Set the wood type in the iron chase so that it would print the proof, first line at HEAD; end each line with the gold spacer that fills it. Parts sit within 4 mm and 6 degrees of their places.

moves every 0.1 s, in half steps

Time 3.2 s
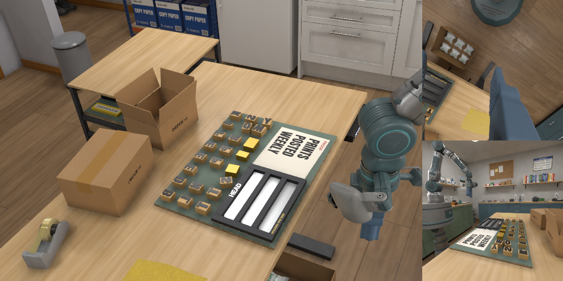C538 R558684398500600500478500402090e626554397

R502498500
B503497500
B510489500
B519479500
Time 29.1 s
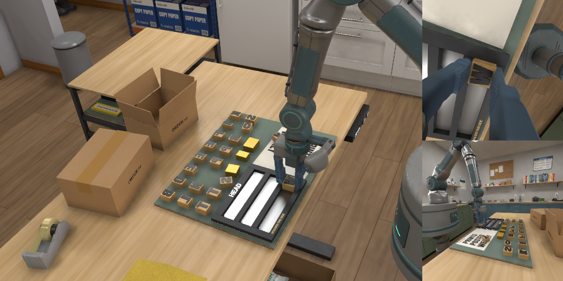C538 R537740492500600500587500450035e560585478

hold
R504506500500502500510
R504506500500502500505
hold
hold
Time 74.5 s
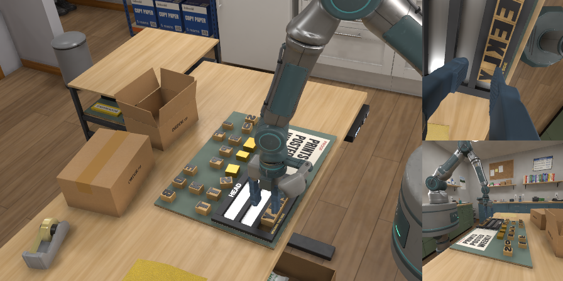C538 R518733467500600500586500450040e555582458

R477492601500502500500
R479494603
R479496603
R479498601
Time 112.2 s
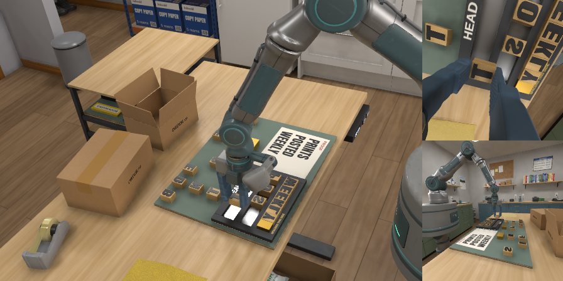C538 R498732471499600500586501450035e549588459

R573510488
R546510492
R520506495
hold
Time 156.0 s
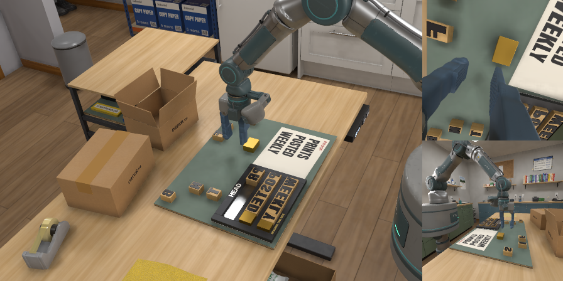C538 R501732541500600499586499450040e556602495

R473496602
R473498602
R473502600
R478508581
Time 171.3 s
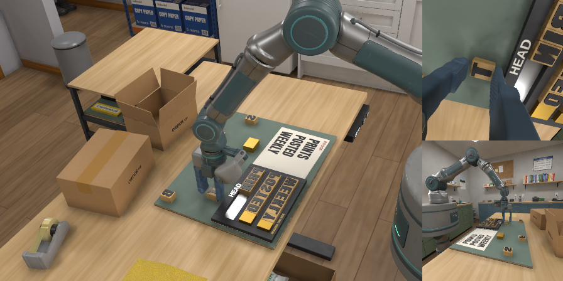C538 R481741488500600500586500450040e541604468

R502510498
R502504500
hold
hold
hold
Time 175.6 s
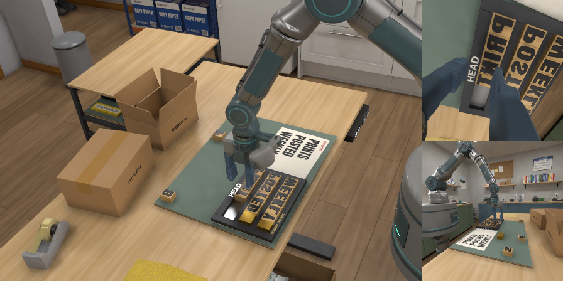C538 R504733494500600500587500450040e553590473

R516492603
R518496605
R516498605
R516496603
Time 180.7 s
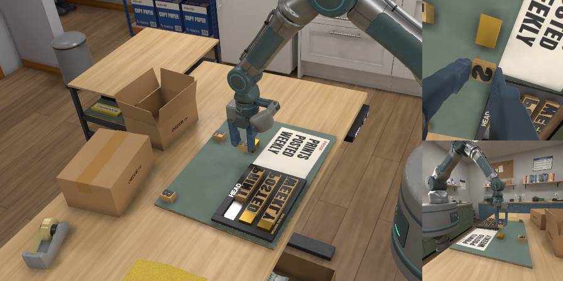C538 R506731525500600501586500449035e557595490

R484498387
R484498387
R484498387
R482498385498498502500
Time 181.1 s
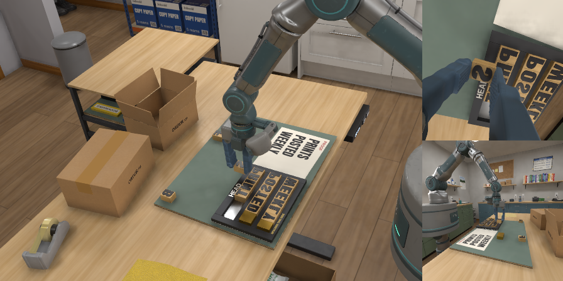C538 R502732501500600501586500449035e553591477

R482500385
R482502391
R487506411
R490510434
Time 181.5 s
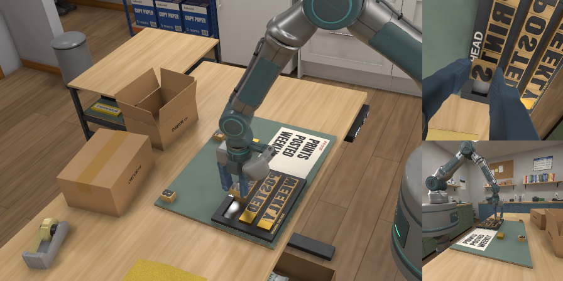C538 R498733480500600501586501450035e550589465

R496508466
hold
hold
hold
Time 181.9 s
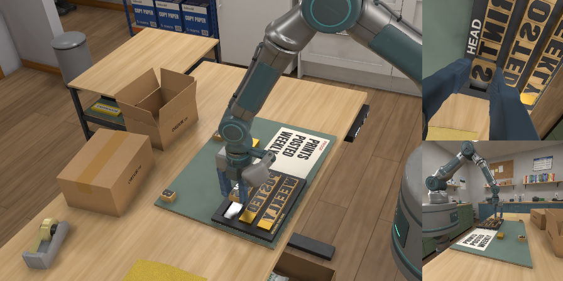C538 R498734477500600500586500450035e549590463

hold
hold
R502498500
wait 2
R502508500
R502520498
R500522498
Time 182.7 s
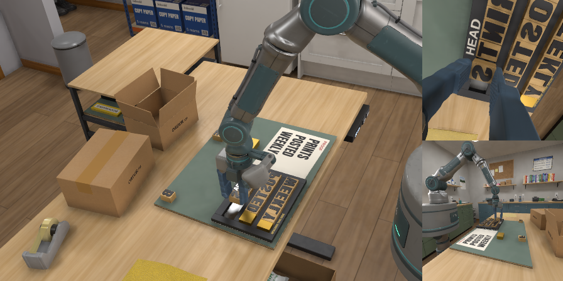C538 R498735477500600500586500450035e547592463

R500518500
R504510504
R506508508500500500500
hold
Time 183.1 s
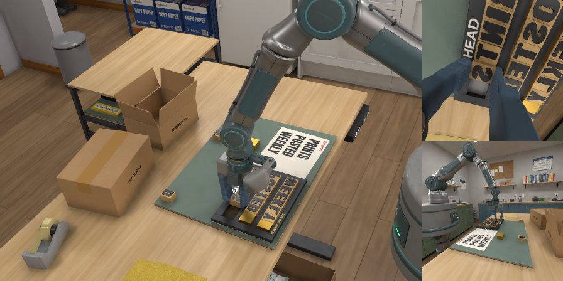C538 R498739478500600500586500450035e546594464

R502500502
hold
hold
R502496500500500500510
R502496500500500500505
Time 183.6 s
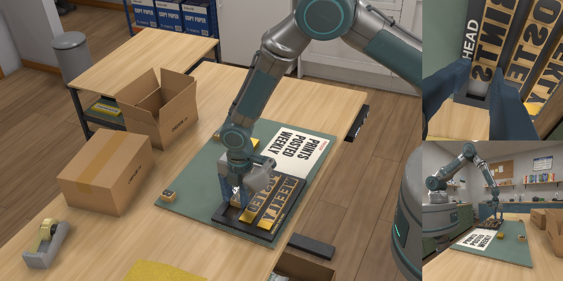C538 R498740478500600500587500450035e546594464

hold
hold
hold
R502496500
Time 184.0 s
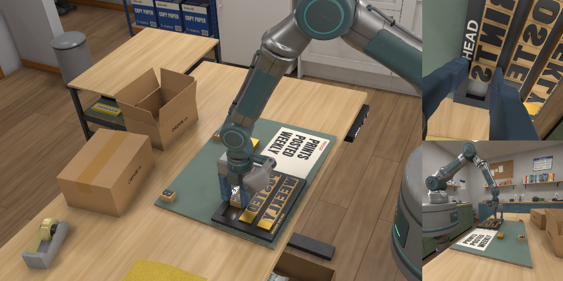C538 R498740478500600500586500450040e546594464

R502484500
R504466500
R507462512
R512472533
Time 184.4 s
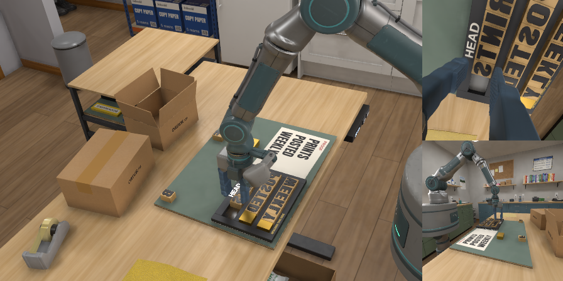C538 R499734479500600500586500450040e549590464

R515486561
R518490583
R521492595
R523494597
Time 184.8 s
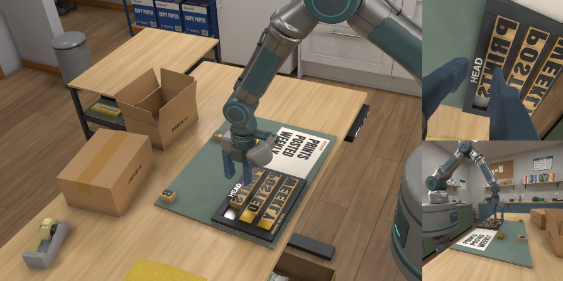C538 R502732495500600499586500450040e552590473

R523496597
R523496597502502500500
R523498595
R523498595
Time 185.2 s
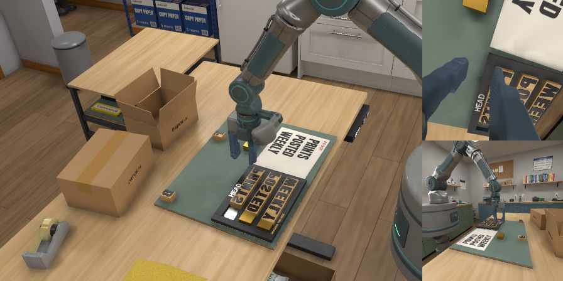C538 R507732516500600499586500449040e557592485

R521498597
R523498597
R521502585
R516508565
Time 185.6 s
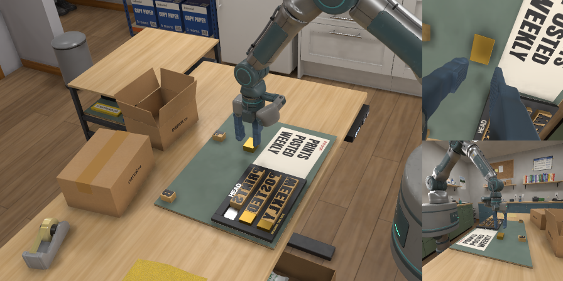C538 R512733536500600499586500449040e560597496

R510510538
R505504516
hold
hold
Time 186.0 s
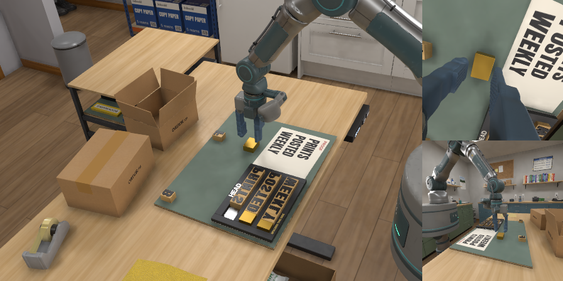C538 R513734542500600500586500449040e561600499

hold
hold
hold
R500496494
hold
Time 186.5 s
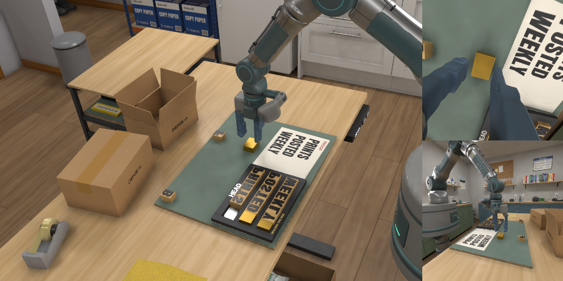C538 R513734541500600500586500449040e561600499

hold
hold
R502512500
R502526500
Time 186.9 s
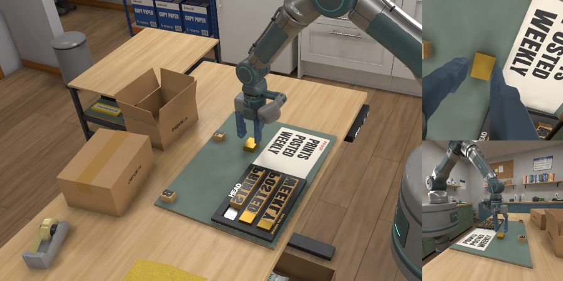C538 R513736542500600500586500449040e561600499

R502530498
R502526498
R502518498
R502510498
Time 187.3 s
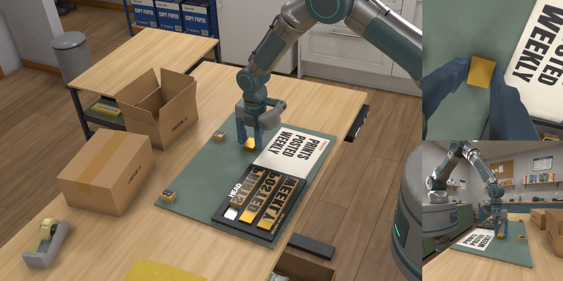C538 R513742542500600500586500449040e559604500

R502504498
hold
hold
hold
R502496498500498500489
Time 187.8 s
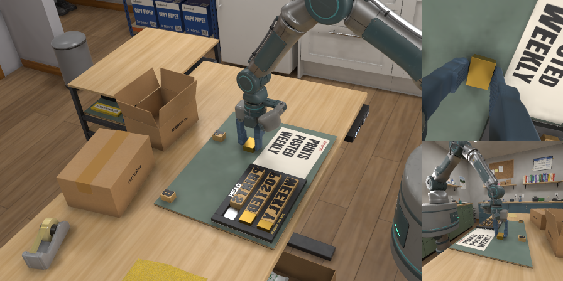C538 R513742542500600500586500449040e559605501

hold
hold
hold
hold
hold
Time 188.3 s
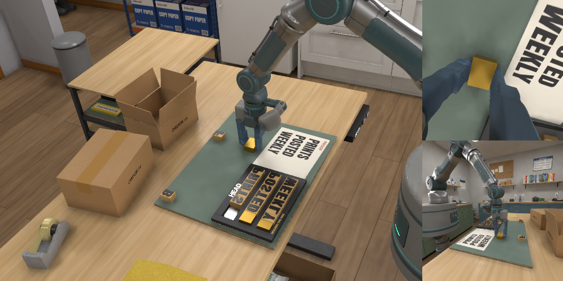C538 R513742542500600500586500450035e559605501

R502482496500500500490
R502456496
R497442482
R490452458
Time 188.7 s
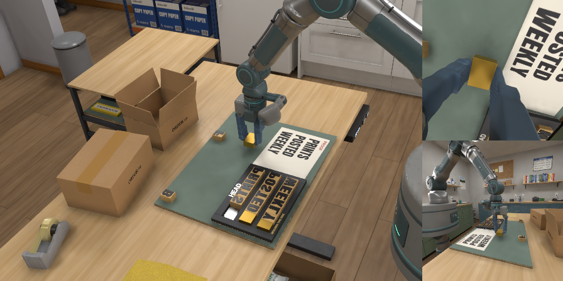C538 R513735540500600500586500450035e560600498

R482472427
R477484403
R474490391
R474494387
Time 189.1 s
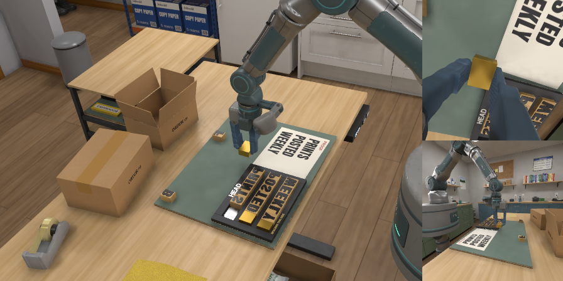C538 R508732522500600500586500450035e557593487

R472496389
R472498389
R472498389
R472498387
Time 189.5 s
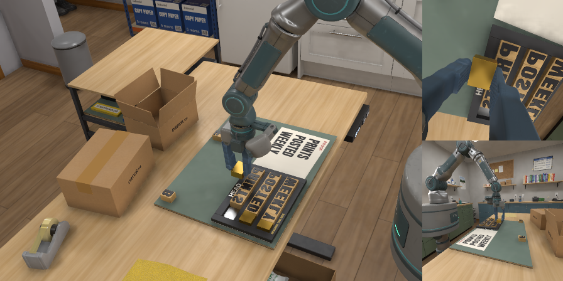C538 R501732499500600501586500450035e552591474

R472498387
R474500389
R477504401
R482508423
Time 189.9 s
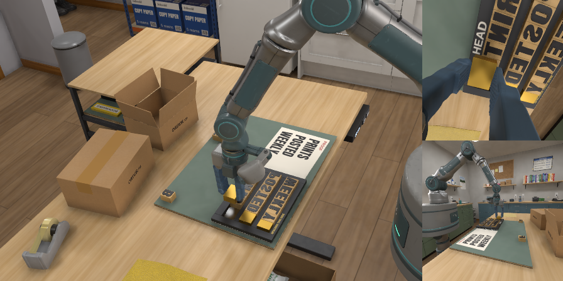C538 R495732476500600501586500450035e548590461

R489508452
R497504480
hold
hold
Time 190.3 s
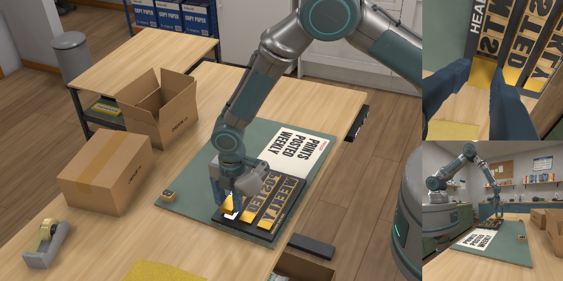C538 R493734469500600500587500450035e547591458

hold
hold
R502498502
R502498504
hold
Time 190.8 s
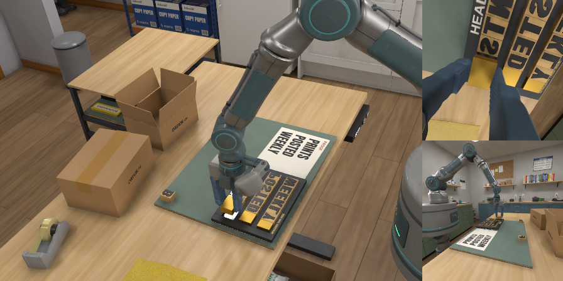C538 R494734470500600500587500450035e546591458

hold
hold
R502506498
R502516498
R504516500
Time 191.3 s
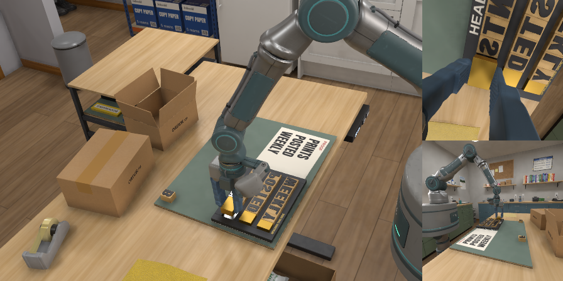C538 R494736470500600500586500450035e546593458

R504510504
R504508504
R502510502
R502508500
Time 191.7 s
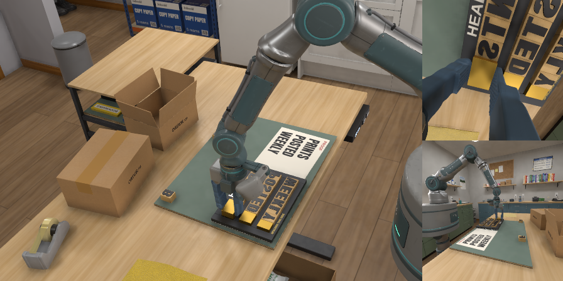C538 R494739471500600500587500450035e544595459

hold
R502498500
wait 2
R502498500500500500510
R502498500500500500504
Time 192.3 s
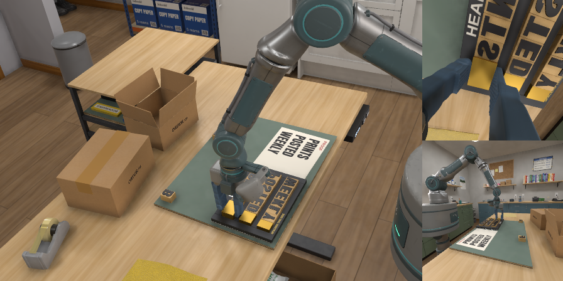C538 R494740471500600500587500450035e544595459

hold
hold
hold
hold
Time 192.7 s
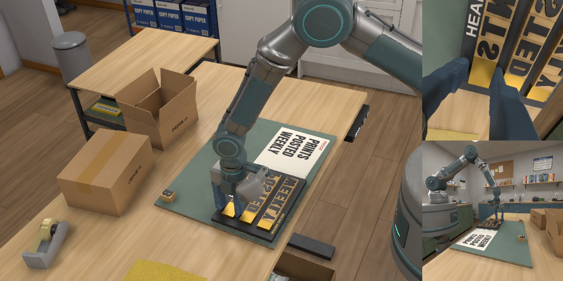C538 R494740471500600500586500450039e544595459

R502496498
R502494498
R504484498
R504468500
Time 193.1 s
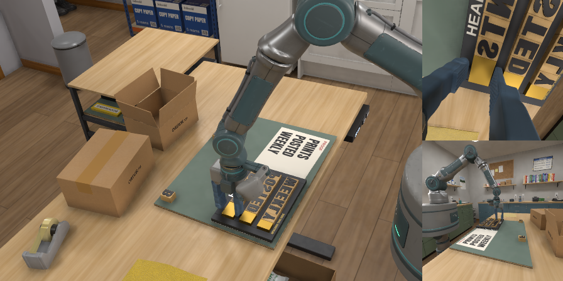C538 R494738470500600500586500450039e545594459

R508446506
R515426515
R519416525
R524416531
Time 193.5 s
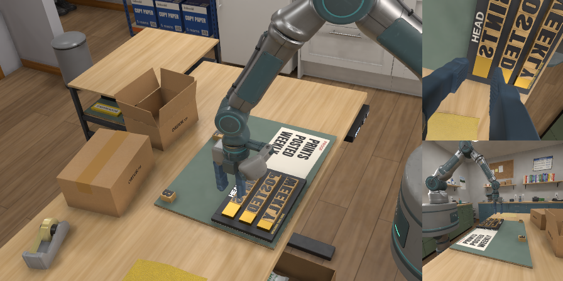C538 R497723474500600500587500450039e553584459

R524422535500500500500
R524426537
R524432535
R524438533
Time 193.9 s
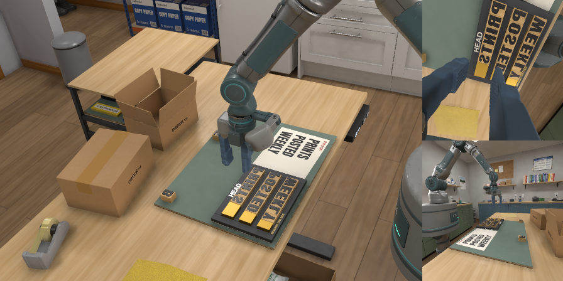C538 R502707482499600500587500450039e563575461

R522446529
R519454525
R513468517
R506484508
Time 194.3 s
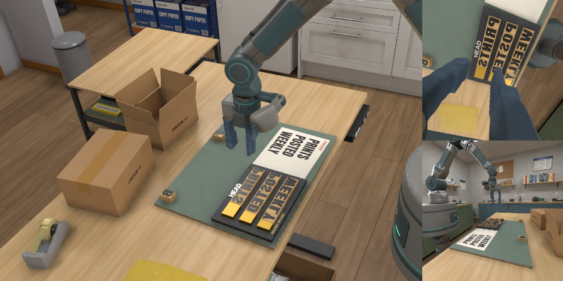C538 R505699486500600500586500450039e570570462

R502494500
R502498498
hold
hold
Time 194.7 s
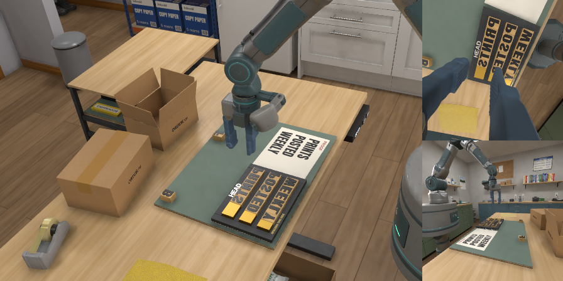C538 R505699486500600500586500450039e570570462

hold
R502498498
hold
hold
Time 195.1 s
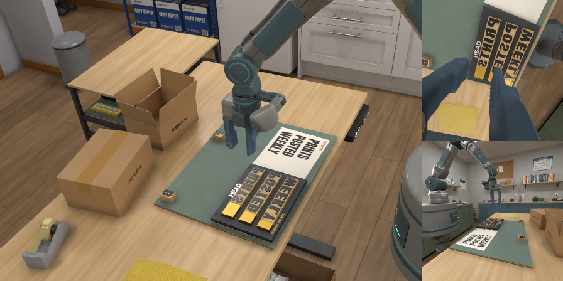C538 R505699486500600500586500450039e570570462

done
